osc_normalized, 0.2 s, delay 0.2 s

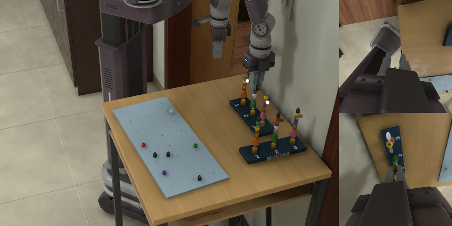R 477 -167 943, 0 0 -100, -65 -76 0, 11. L 256 24 907, -1 0 -100, 48 -88 -1, 26. Camera 889 -1619 1937, -36 71 -60, 89 46 1

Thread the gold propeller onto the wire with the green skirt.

[0.000, 0.000, 0.000, 0.000, 0.000, 0.000, 0.44, 0.000, 0.000, 0.000, 0.000, 0.000, 0.000, 0.44]
